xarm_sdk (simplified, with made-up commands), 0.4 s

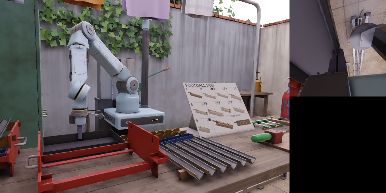R 335 -340 28, 0 0 -100, -100 0 0, 2. Camera 1198 -473 295, -88 46 -10, 46 89 2
arm.set_servo_cartesian([334.9, -340.0, 28.5, -180.0, -0.1, -89.9])
arm.set_gripper_position(18)

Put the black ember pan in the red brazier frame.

arm.set_servo_cartesian([335.0, -340.6, 75.1, -179.9, -0.1, -90.0])
arm.set_gripper_position(0)
